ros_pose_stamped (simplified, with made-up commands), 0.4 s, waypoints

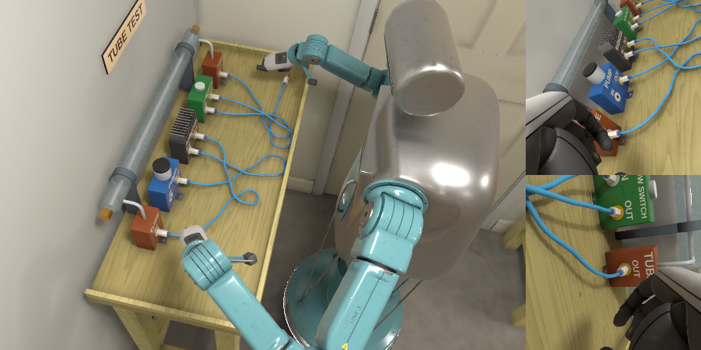R 467 -409 76, 20 -54 -81, 94 34 0, 15, tips 17 26 106, 17 69 108, 7 44 74. L 414 342 176, 0 0 -100, -69 72 0, 15, tips 17 -26 107, 17 -69 107, 6 -43 74. Base. Camera 195 726 1108, 14 -56 -81, -95 -31 5
right_pose: {position: {x: 0.4669, y: -0.4085, z: 0.0758}, orientation: {x: 0.546, y: 0.780, z: -0.172, w: 0.251}}
right_gripper: {position: 0.0152}
right_thumb: {thumb_x: 0.0174, thumb_y: 0.0260, thumb_z: 0.1063}
right_index: {index_x: 0.0170, index_y: 0.0686, index_z: 0.1079}
right_middle: {middle_x: 0.0066, middle_y: 0.0437, middle_z: 0.0738}
left_pose: {position: {x: 0.4142, y: 0.3423, z: 0.1764}, orientation: {x: -0.372, y: 0.928, z: -0.002, w: 0.000}}
left_gripper: {position: 0.0154}
left_thumb: {thumb_x: 0.0173, thumb_y: -0.0256, thumb_z: 0.1066}
left_index: {index_x: 0.0174, index_y: -0.0686, index_z: 0.1075}
left_middle: {middle_x: 0.0060, middle_y: -0.0434, middle_z: 0.0738}
base: {forward: 0.0000, left: 0.0000, turn_left: 0.000}

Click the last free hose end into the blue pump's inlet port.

right_pose: {position: {x: 0.4302, y: -0.4457, z: 0.0521}, orientation: {x: 0.667, y: 0.680, z: -0.215, w: 0.216}}
right_gripper: {position: 0.0154}
right_thumb: {thumb_x: 0.0173, thumb_y: 0.0258, thumb_z: 0.1063}
right_index: {index_x: 0.0171, index_y: 0.0686, index_z: 0.1075}
right_middle: {middle_x: 0.0066, middle_y: 0.0438, middle_z: 0.0733}
left_pose: {position: {x: 0.4142, y: 0.3423, z: 0.1766}, orientation: {x: -0.372, y: 0.928, z: -0.002, w: 0.000}}
left_thumb: {thumb_x: 0.0170, thumb_y: -0.0249, thumb_z: 0.1068}
left_index: {index_x: 0.0175, index_y: -0.0684, index_z: 0.1075}
left_middle: {middle_x: 0.0057, middle_y: -0.0437, middle_z: 0.0737}
base: {forward: 0.0001, left: 0.0000, turn_left: 0.000}
